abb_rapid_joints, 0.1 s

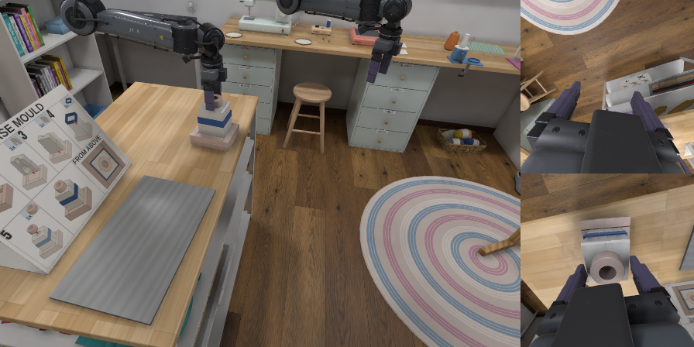R joints -26 20 -30 119 -33 -86 38, 184 -114 997, 1 0 -100, 50 -87 1, 80. L joints 26 2 4 73 0 -100 -5, 577 289 1091, 0 0 -100, 0 -100 0, 94. Torso joints 717. Base. Camera 902 -793 1526, -45 61 -66, 78 63 5
T_ROB_R: MoveAbsJ [-26.1,19.7,-29.9,119.2,-32.6,-86.1,38.1], vmax, fine, tool0;
T_ROB_R: g_MoveTo 79.9;
T_ROB_L: MoveAbsJ [26.1,2.0,4.1,73.4,0.2,-99.6,-4.7], vmax, fine, tool0;
T_ROB_L: g_MoveTo 94.0;
Set_torso [717.5];
Set_base [0.0,0.0,0.0];

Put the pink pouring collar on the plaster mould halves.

T_ROB_R: MoveAbsJ [-29.7,19.0,-27.4,123.6,-33.2,-88.2,36.3], vmax, fine, tool0;
Set_base [-0.1,0.2,0.0];
